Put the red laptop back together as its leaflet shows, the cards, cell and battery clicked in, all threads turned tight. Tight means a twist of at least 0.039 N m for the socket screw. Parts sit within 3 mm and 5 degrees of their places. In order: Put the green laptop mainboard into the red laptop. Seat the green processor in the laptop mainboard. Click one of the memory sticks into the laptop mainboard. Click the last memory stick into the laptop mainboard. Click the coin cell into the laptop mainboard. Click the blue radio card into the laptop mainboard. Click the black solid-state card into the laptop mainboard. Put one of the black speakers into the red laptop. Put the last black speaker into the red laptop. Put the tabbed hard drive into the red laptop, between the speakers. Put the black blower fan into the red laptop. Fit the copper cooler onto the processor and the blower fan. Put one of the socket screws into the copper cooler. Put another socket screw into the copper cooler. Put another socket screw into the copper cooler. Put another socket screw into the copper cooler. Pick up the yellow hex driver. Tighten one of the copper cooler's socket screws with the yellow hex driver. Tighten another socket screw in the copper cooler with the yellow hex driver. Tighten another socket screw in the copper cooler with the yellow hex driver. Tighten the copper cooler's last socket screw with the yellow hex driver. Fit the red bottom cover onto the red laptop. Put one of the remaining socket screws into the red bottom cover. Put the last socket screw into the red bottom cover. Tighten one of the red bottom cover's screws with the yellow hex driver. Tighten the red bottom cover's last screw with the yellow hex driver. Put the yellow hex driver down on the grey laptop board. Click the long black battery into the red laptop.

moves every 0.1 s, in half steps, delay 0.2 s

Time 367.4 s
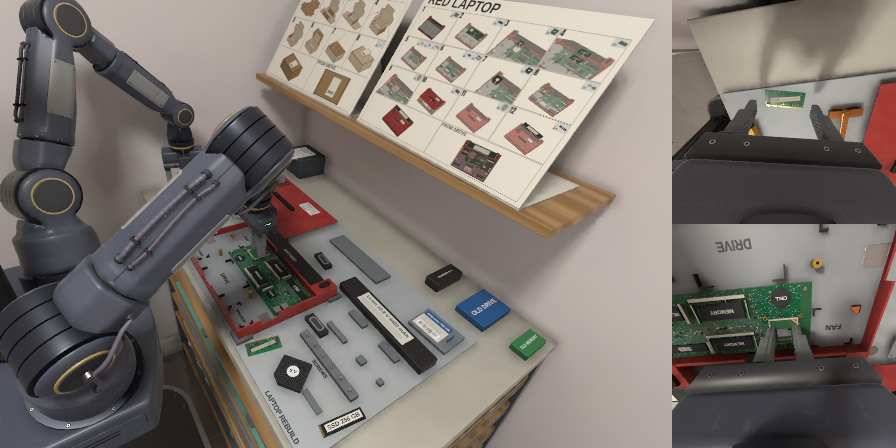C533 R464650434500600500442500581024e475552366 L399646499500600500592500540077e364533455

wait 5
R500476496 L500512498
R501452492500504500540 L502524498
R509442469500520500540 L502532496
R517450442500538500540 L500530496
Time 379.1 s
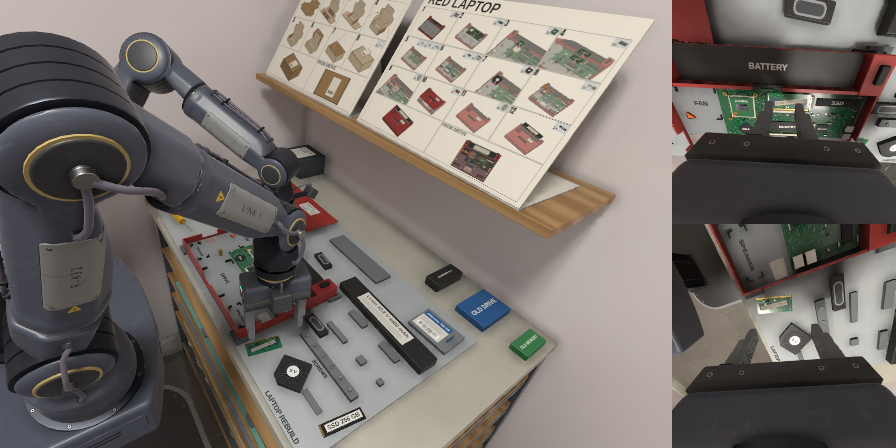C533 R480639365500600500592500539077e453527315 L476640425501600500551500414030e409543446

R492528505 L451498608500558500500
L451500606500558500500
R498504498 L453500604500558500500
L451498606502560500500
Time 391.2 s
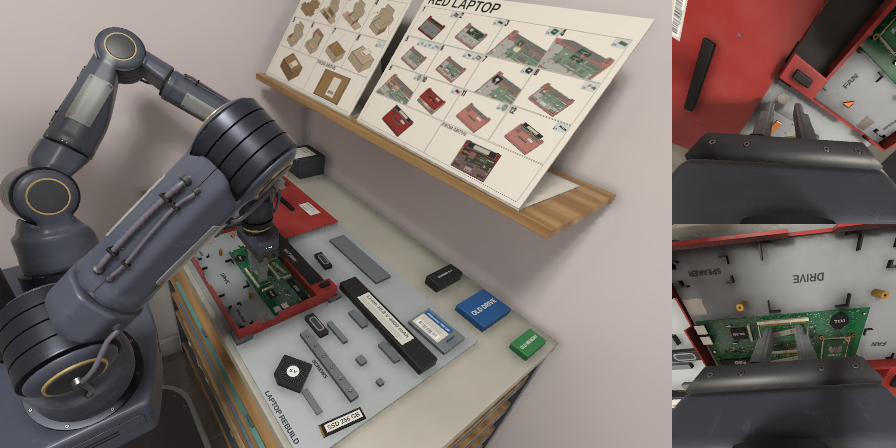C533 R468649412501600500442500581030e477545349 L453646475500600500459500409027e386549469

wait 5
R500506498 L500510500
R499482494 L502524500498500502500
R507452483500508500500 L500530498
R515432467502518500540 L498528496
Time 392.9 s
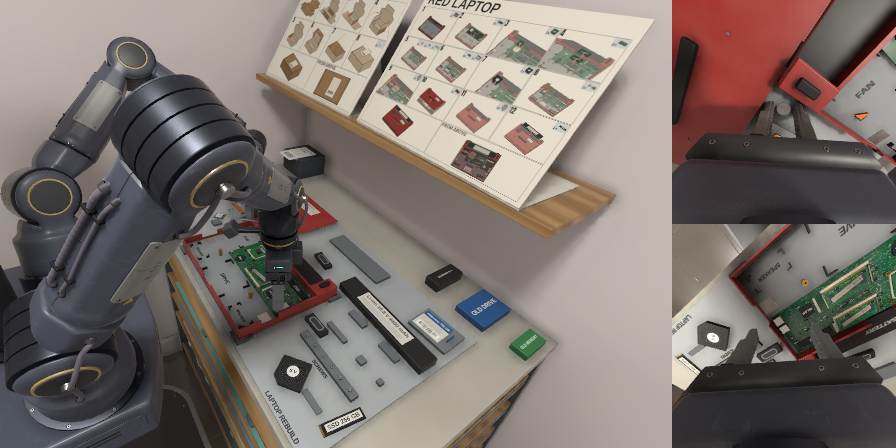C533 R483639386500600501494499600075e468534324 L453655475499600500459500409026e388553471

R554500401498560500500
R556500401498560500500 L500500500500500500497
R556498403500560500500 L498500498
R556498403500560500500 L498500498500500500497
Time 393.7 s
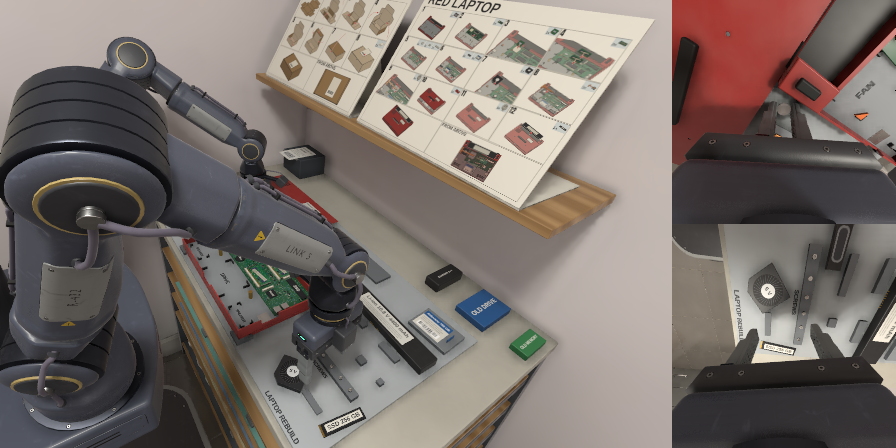C533 R509639343500600501576500564075e459531308 L454655475499600500459500409019e388553471

R519530462500522498500
R507530485
R500518498
R498506500500500500500
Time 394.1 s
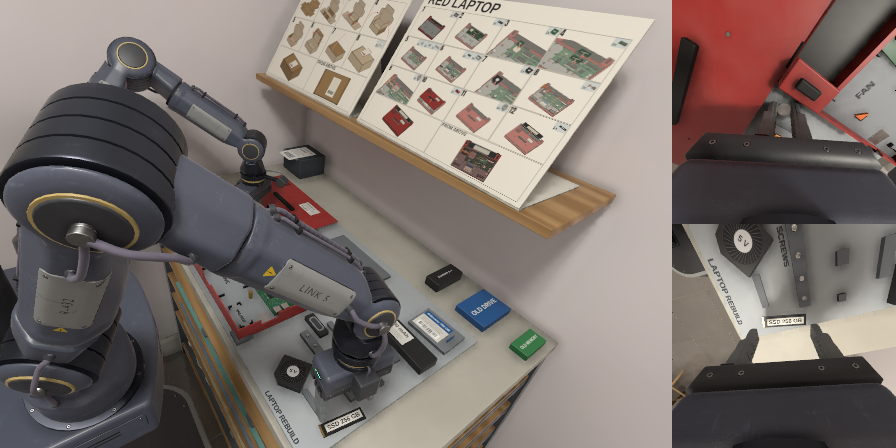C533 R516644331500600500590500544075e463534308 L454655475499600500459500409019e388553471

hold
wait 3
R498498502
hold
hold
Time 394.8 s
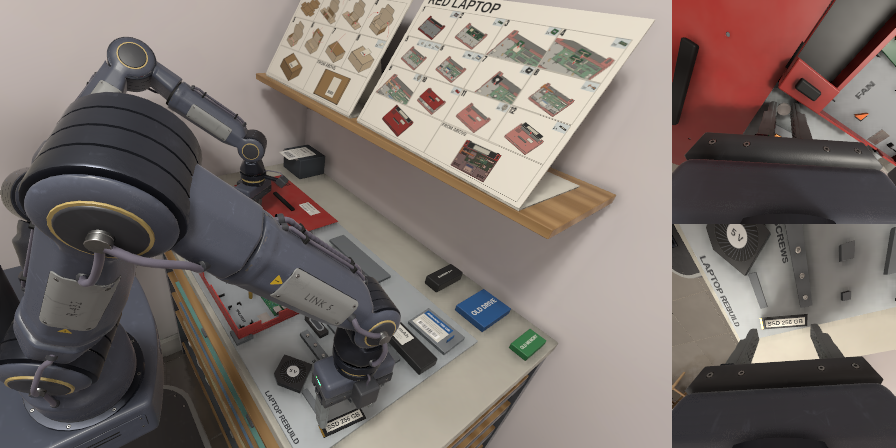C533 R516646331500600500590500544075e463534308 L454655475499600500459500409019e388553471

hold
L498480500
L498456498
L499430494
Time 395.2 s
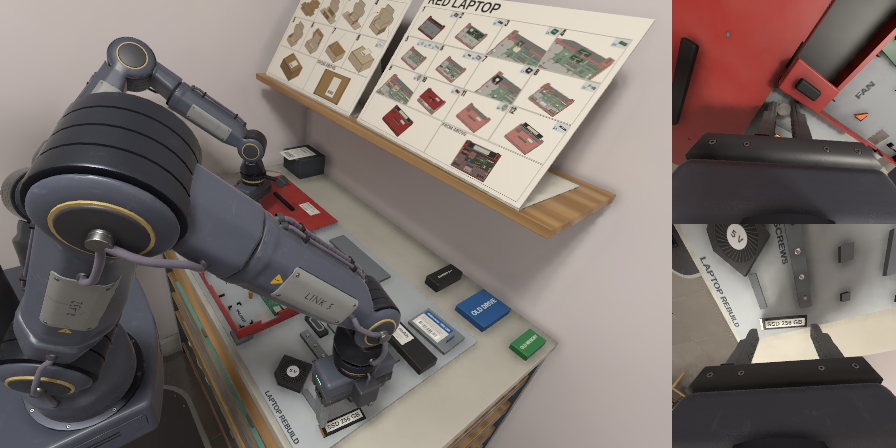C533 R516646332500600500590500544075e463534308 L453654475499600500459500409019e388552471

L499424484500496498500
L500440456500488498500
L498472424500480500500
L498490402500474502500
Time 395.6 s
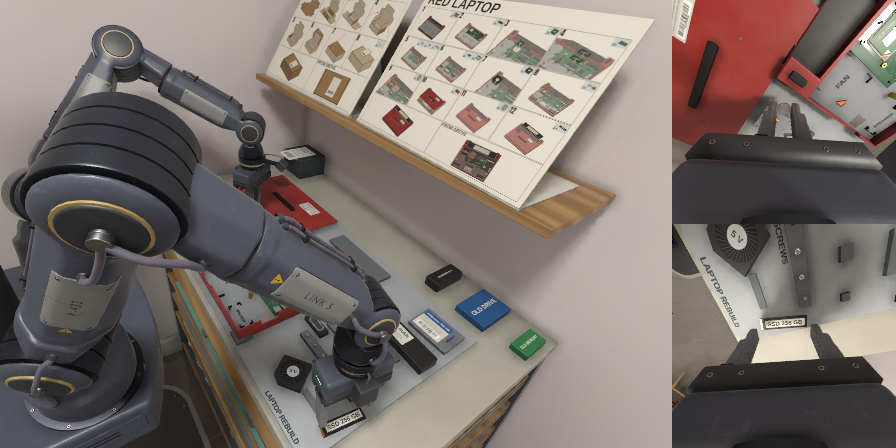C533 R516646331500600500590500544075e463534308 L454640471500600500462500407019e384546466

L499496396500472500500
L499498396500472500500
L497500394500472500500
L497502398500472500500e526488472
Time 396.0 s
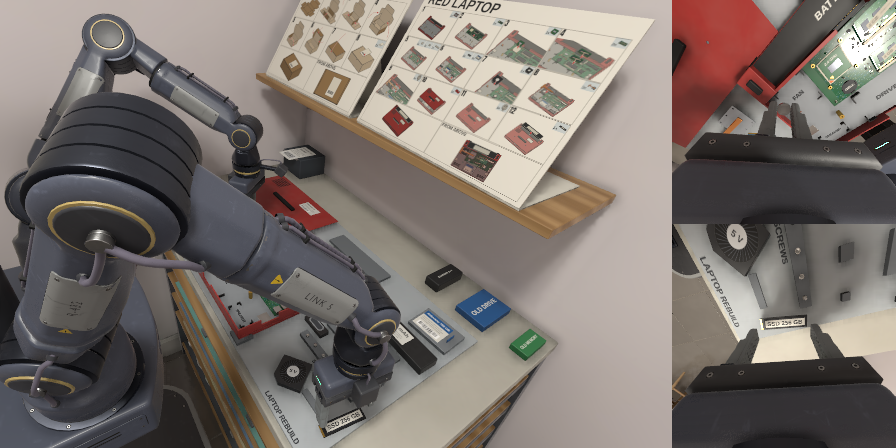C533 R516646331500600500590500544075e463534308 L454639450500600501481501402019e387540459

L498504404498474498500
L499522420498478498500
L497538446500484500500
L498540472
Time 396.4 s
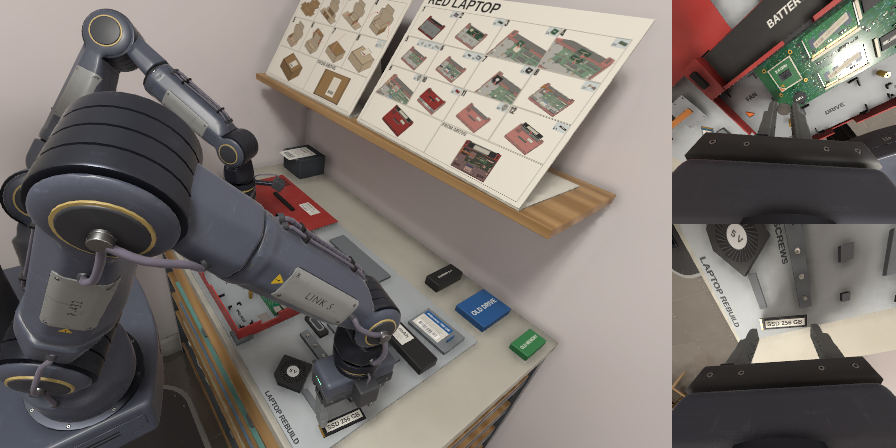C533 R516646331500600500590500544075e464534308 L454641430500600500499500400019e393538453

L497532490
L498518498
hold
hold
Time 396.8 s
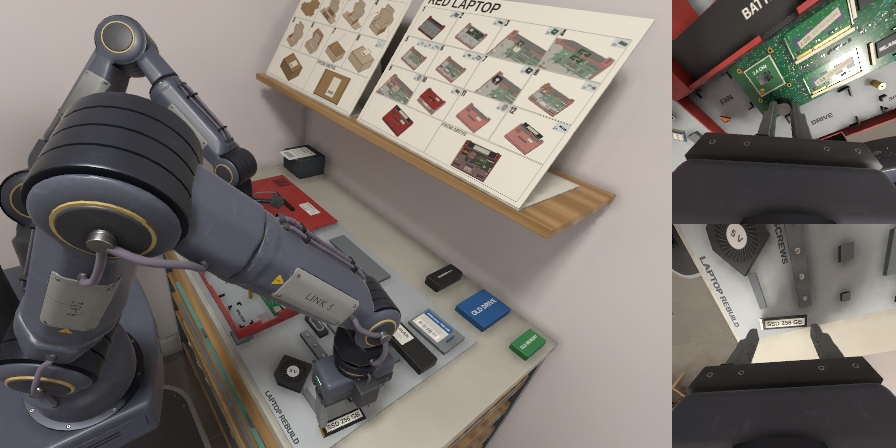C533 R516646331500600500590500544075e464534308 L454648426500600501502501400019e398540452

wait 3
L496498502
hold
L498500502
hold
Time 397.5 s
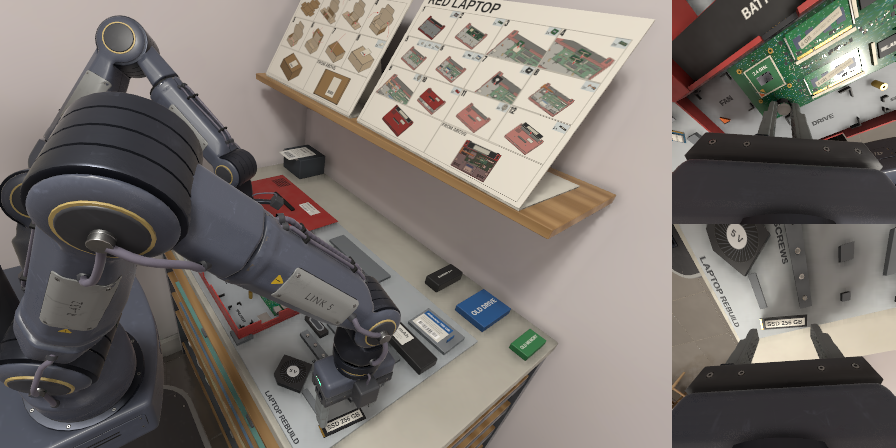C533 R516646331500600500590500544075e464534308 L454648427500600500502500400019e398540452

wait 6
L496500500
L496502500498500498500
L496504502
L498504500
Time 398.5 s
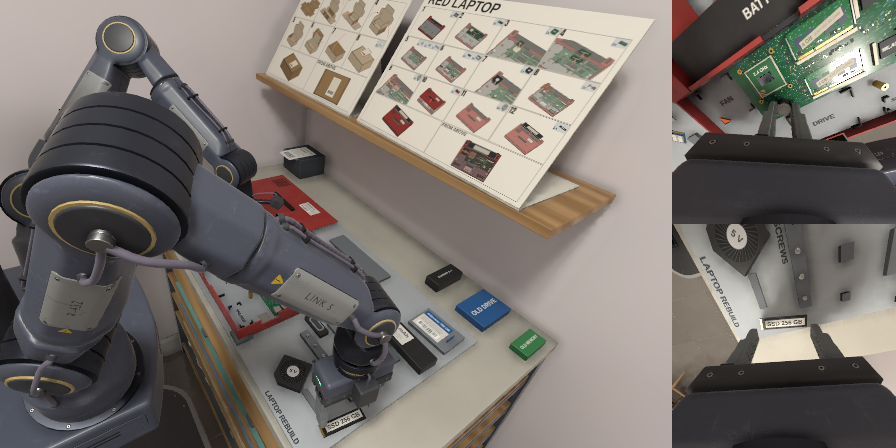C533 R516646331500600500590500544075e464534308 L454648427500600500502500400019e398541452

L498506500
L498506500
hold
hold
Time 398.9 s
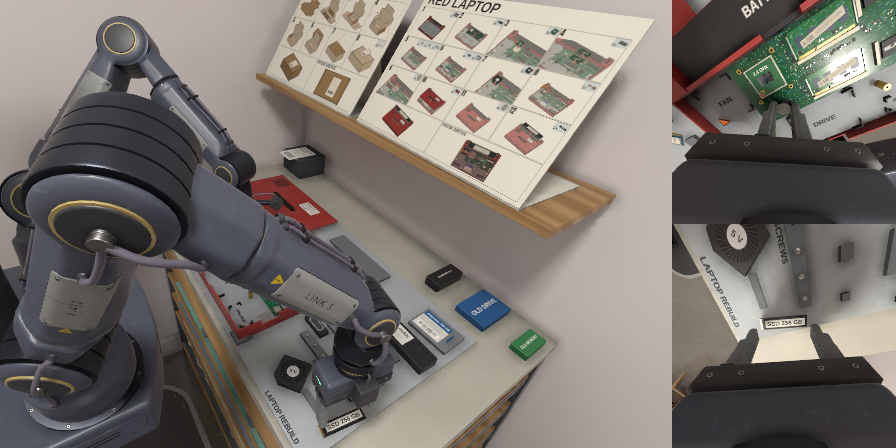C533 R516646331500600500590500544075e464534308 L454649427501600500502500400019e398541452

L498500500500500500490
L498498500500500500506
hold
hold
hold
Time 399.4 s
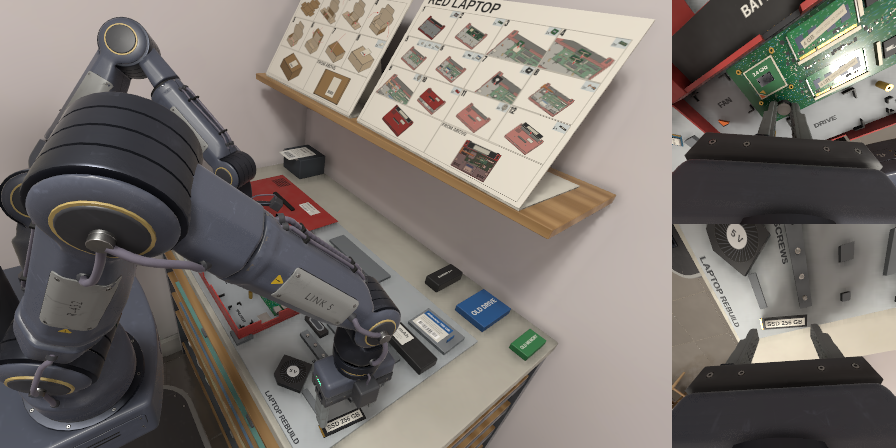C533 R516646331500600500590500544075e464534308 L454649427500600500502500400018e398541452

hold
L498492500
L498488500500500500475
hold
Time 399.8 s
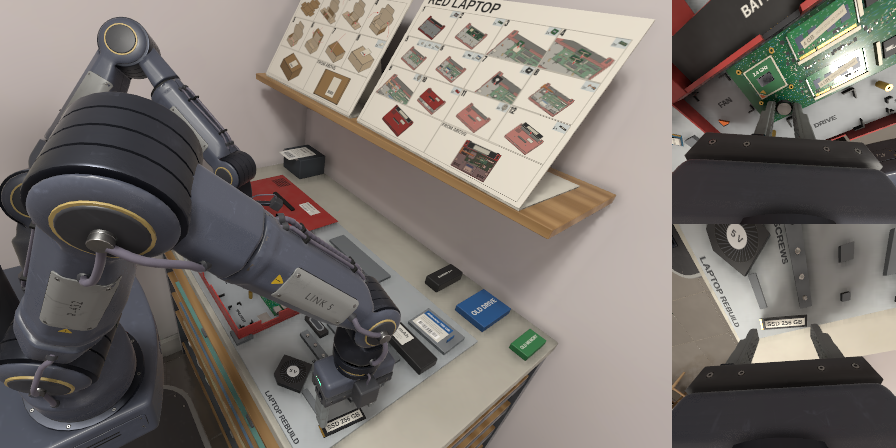C533 R516646331500600500590500544075e464534308 L454649427500600500502500400025e398541452

L498496500
hold
hold
hold
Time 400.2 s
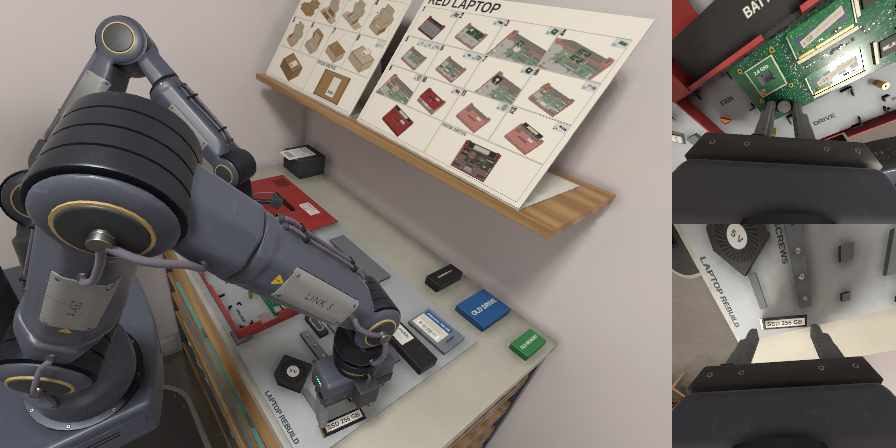C533 R516646331500600500590500544075e464534308 L454648427500600500502500400021e398540452

hold
L498504500
L498508500
L498512498
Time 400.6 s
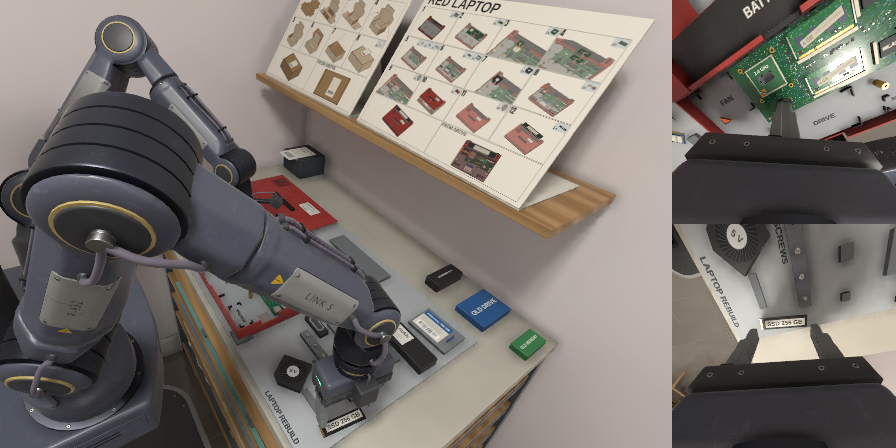C533 R516646331500600500590500544075e464534308 L454648427500600500502500400000e398541452

L498512498
L496522500
L498528500
L496530500
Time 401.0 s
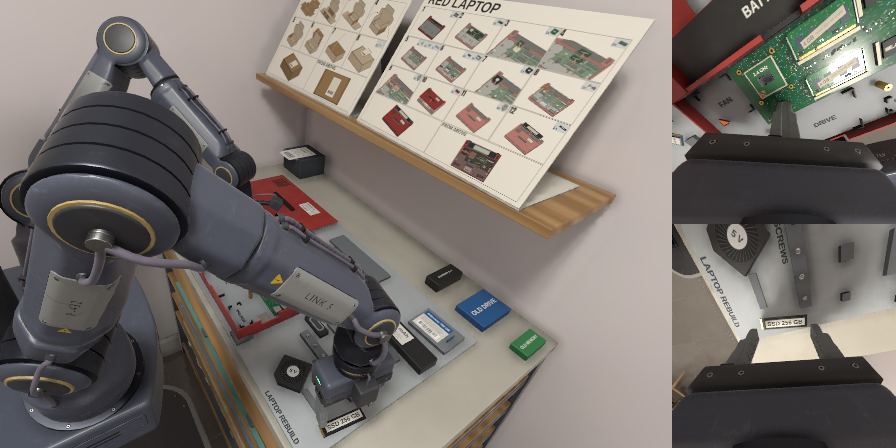C533 R516646331500600500590500544075e464534308 L454649427501600500502500400000e399541452

hold
hold
hold
L496506500
L496482500
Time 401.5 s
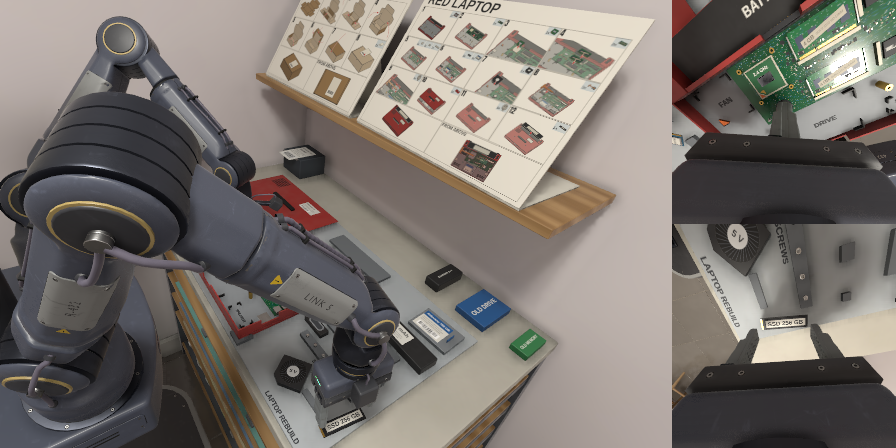C533 R516646331500600500590500544075e464534308 L454649427501600500502500400000e399541452

L493452509500510500500
L486432521500522500525
L475450542500542500500
L469480561500558500500
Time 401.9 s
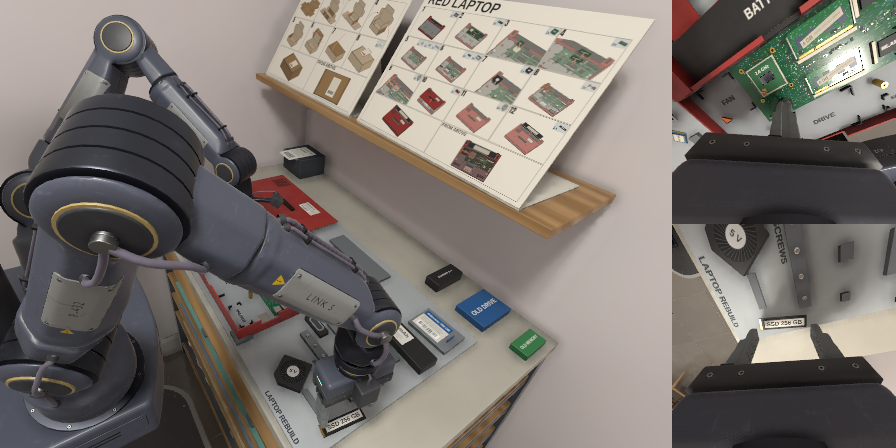C533 R516646331500600500590500544075e463534308 L454643428500600500497500400000e393538452

L464498569500566500500e451508538
L462500571500570500500
L462500571500572500500
L464500569500570500500
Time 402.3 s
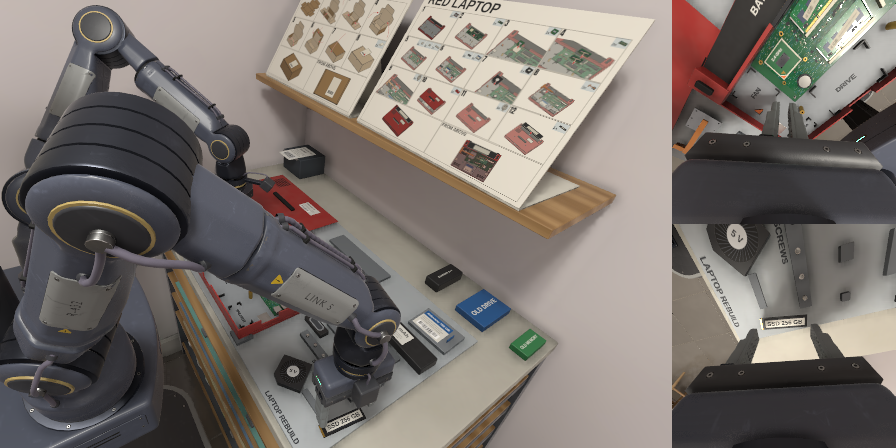C533 R516646331500600500590500544075e464534308 L447639441500600500457500410025e381539459

L464500569502570500500
L462500571502572500500
L462500571500572500500
L464498571500572500500
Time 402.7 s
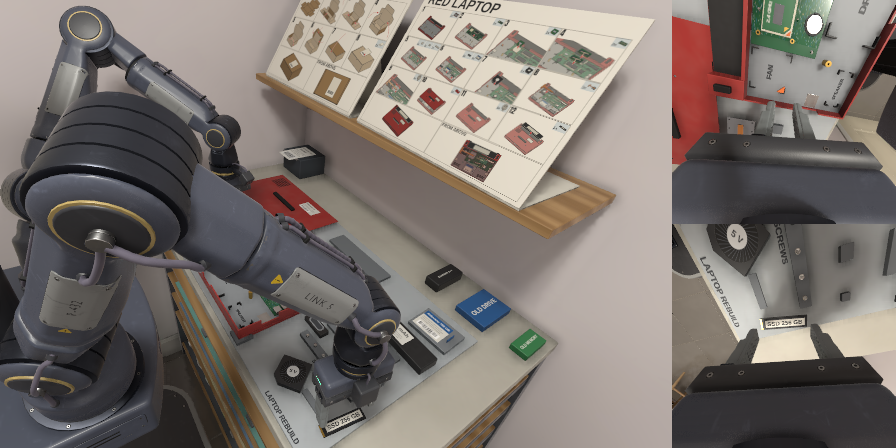C533 R516646331500600500590500544075e464534308 L440639455500600500419500442025e372540463

L464498571500572500500
L464502569502570500500
L469514559502560500500
L474524548500548500500e480524526
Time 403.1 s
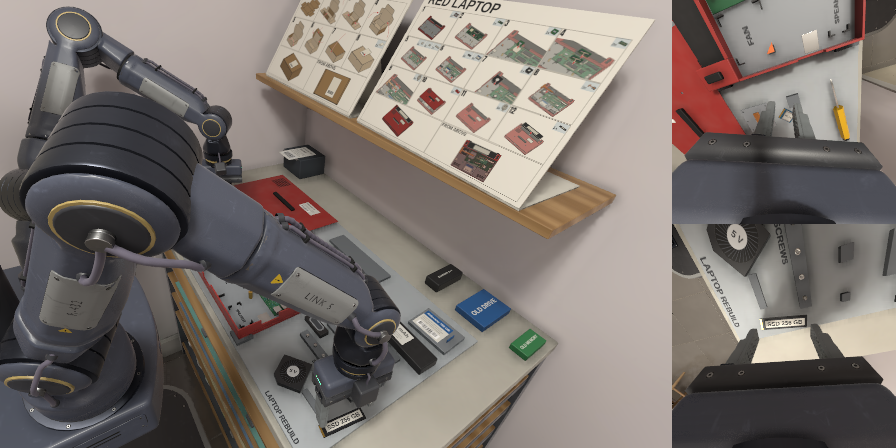C533 R516646331500600500590500544075e464534308 L432639470500600500401500490025e363542466

L486530527500530500500
L493530511
L498518498
hold
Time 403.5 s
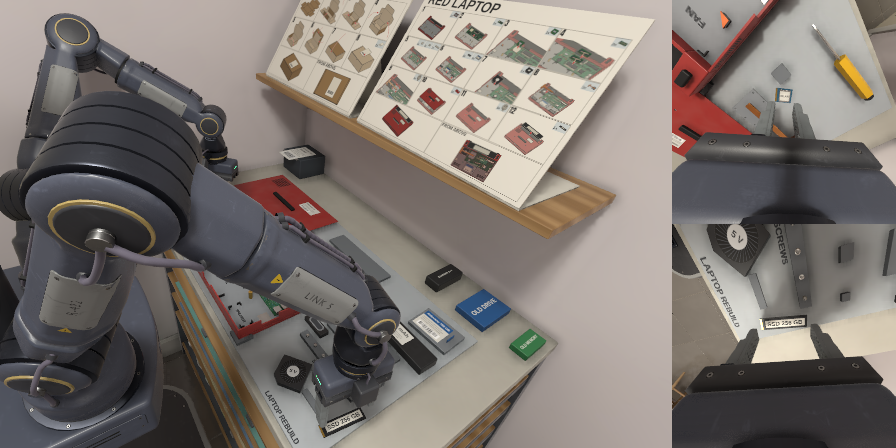C533 R516646332500600500590500544075e464534308 L428643479500600500402500518025e361545470

hold
hold
hold
hold
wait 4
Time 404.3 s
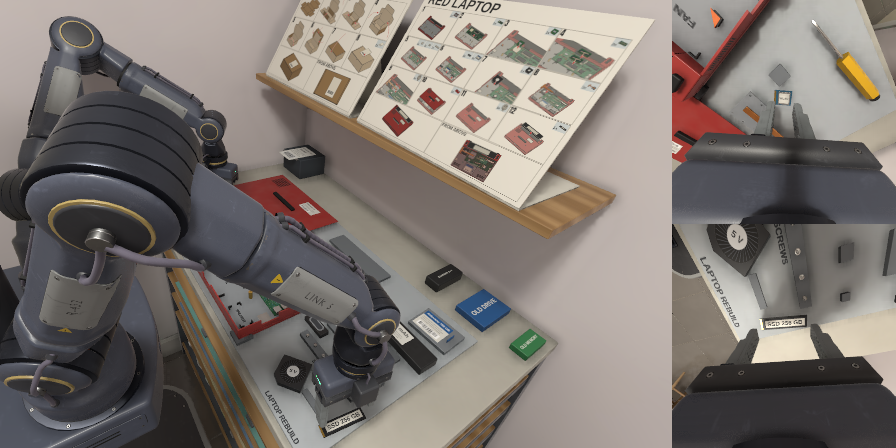C533 R516646332500600500590500544075e464534308 L428646479500600500402500519025e361546471

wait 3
L500512498
L500526498500500498500
L500532498
L498530498
L498526498
L498520498
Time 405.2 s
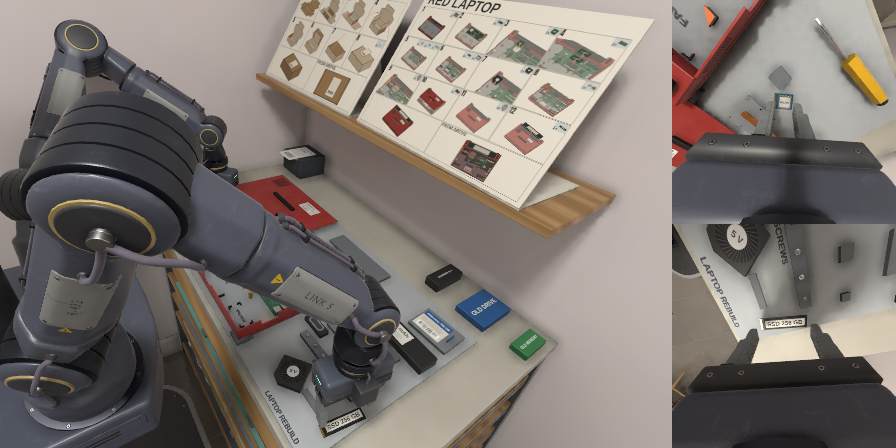C533 R516646332500600500590500544075e464534308 L428651479501600500402501519025e363549473

L500512498
L498504498
hold
L498500498500500500497
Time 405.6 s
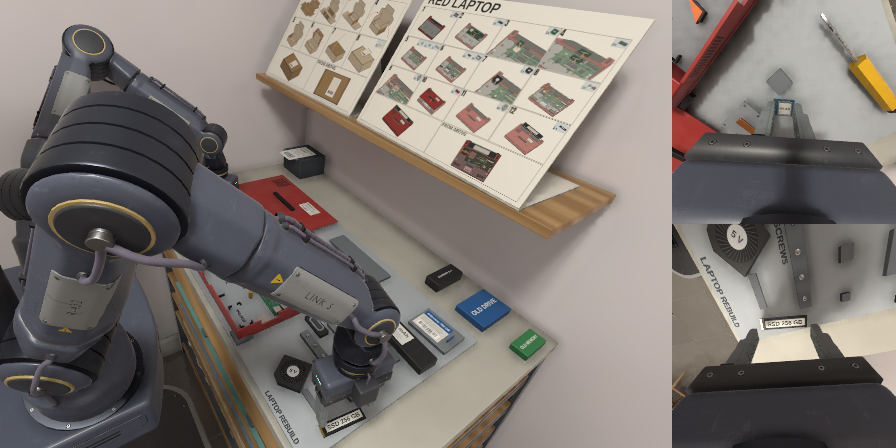C533 R516646331500600500590500544075e464534308 L428654478501600500402500519025e364550474

L498500498500500500496
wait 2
L498502500498498500497
hold
L498502500500500500500
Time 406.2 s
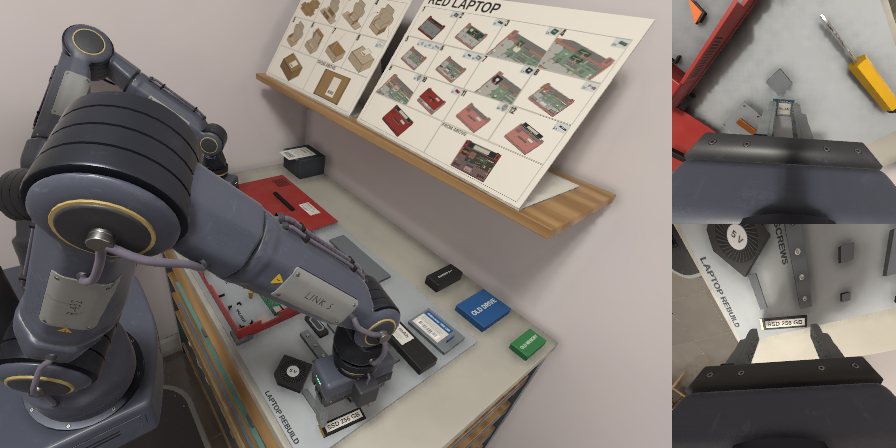C533 R516646332500600500590500544075e464534308 L428654478500600500402500519021e364550474

hold
hold
hold
L498480500
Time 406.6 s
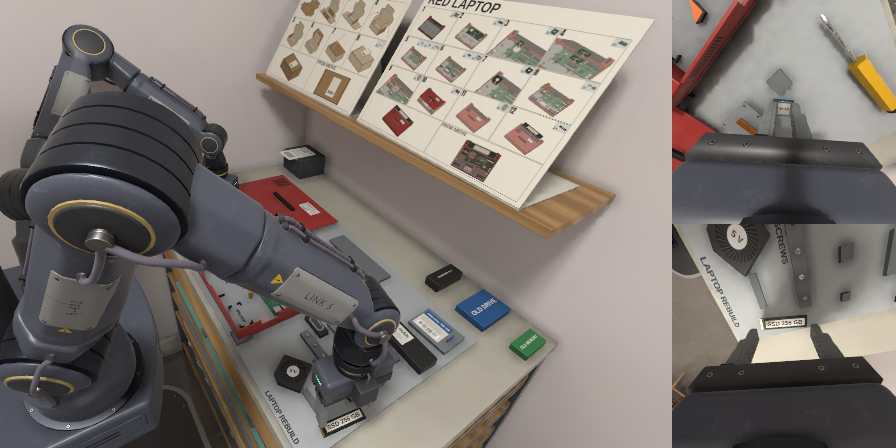C533 R516646331500600500590500544075e464534308 L428654478500600500402500519019e364550474

L500456498
L503430494500496500500
L507422483500488500500
L521440462500468500500
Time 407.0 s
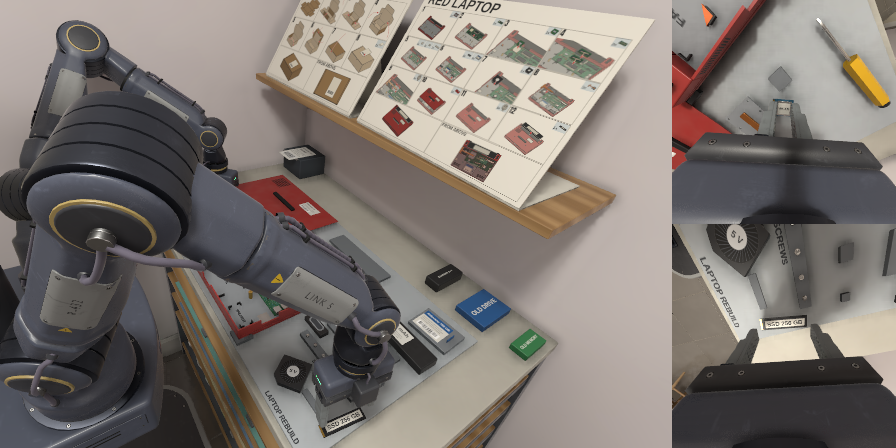C533 R516646332500600500590500544075e464534308 L428647478500600500402500518019e362546471

L535472441500448500500
L544492426500436500500
L547498420500432500500e551498492
L547500416500432500500
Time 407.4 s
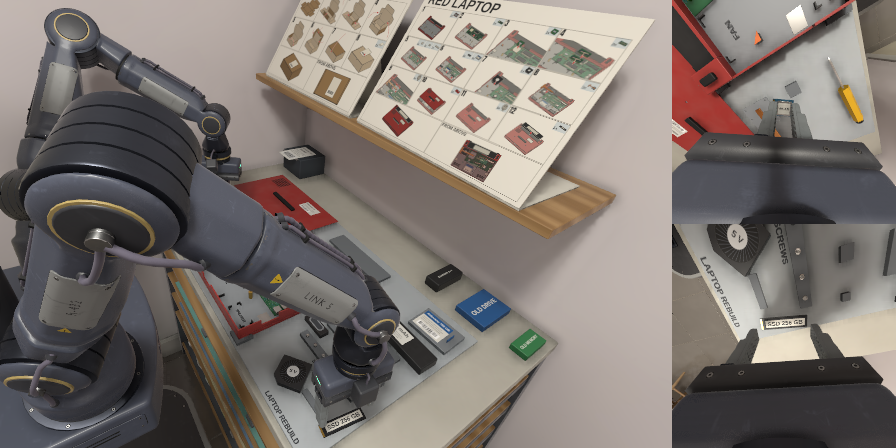C533 R516646332500600500590500544075e464534308 L435639467500600500401500485019e366541465

L547500418500432500500
L547500418500430500500
L547498418498430500500
L547498418498430498500
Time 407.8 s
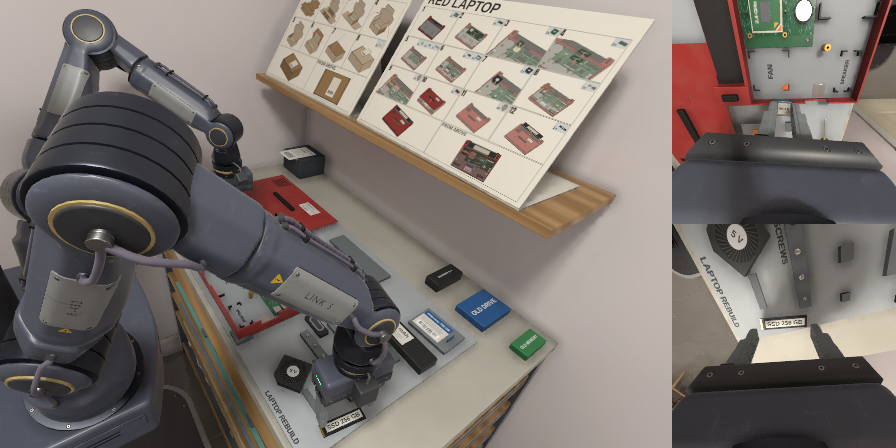C533 R516646331500600500590500544075e463534308 L445639450500600500420500440019e379541462

L547498418500428498500
L545500420500430500500
L545500420500430500500
L547498420500430500500
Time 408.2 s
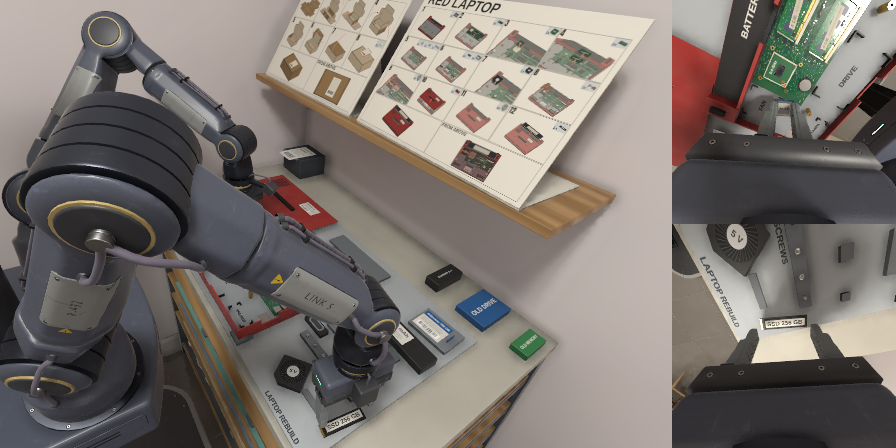C533 R516646331500600500590500544075e463534308 L456639433500600500459500409019e392540455

L547498420500430500500e560506455
L545498420500430500500e558508453
L545500420500430498500
L547498418500430498500
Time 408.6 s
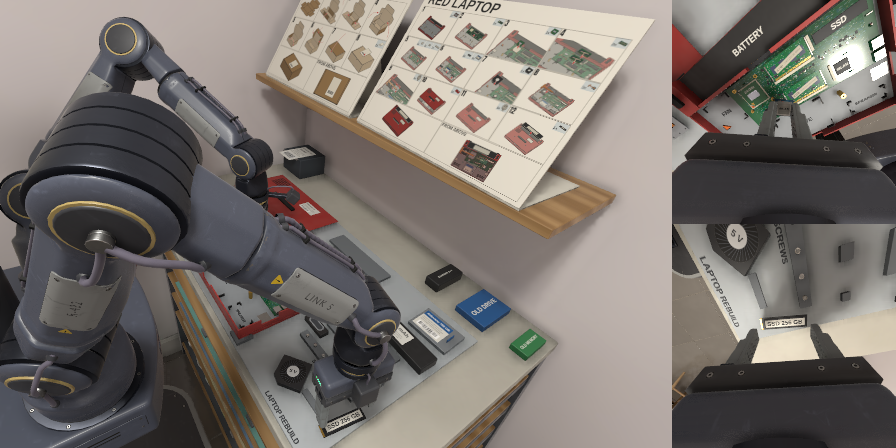C533 R516646331500600500590500544075e464534308 L466639417499600500507500400019e405541446

L546502422500434498500
L537518437500446500500
L524536454500460500500
L512540477498478498500
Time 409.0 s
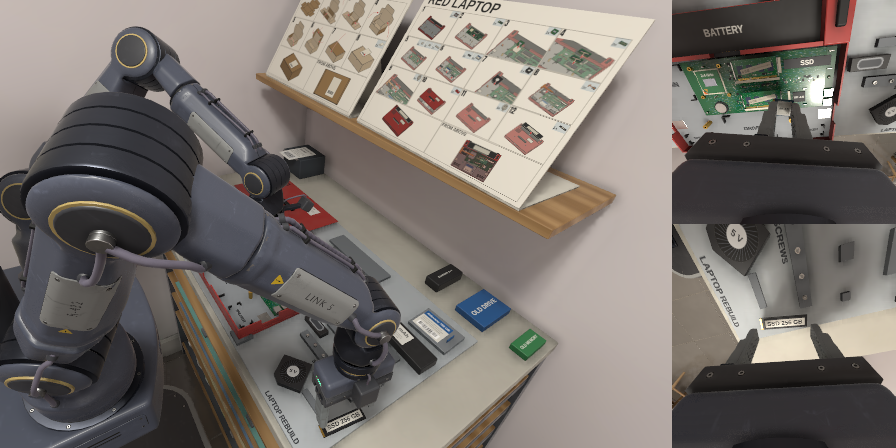C533 R516646331500600500590500544075e464534308 L476640401499600501551501414019e416543433

L503532492
L498518502500498498500
hold
L498498500500500500500
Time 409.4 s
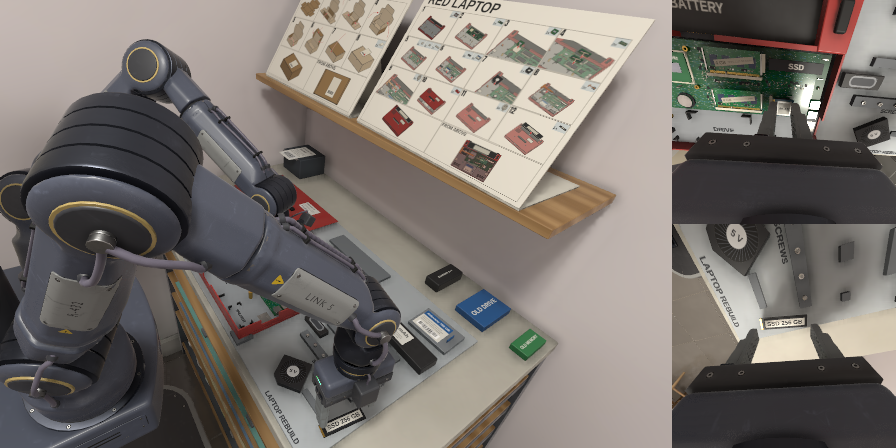C533 R516646331500600500590500544075e464534308 L477647398500600500559500419019e420546430

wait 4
L496498500
hold
hold
hold
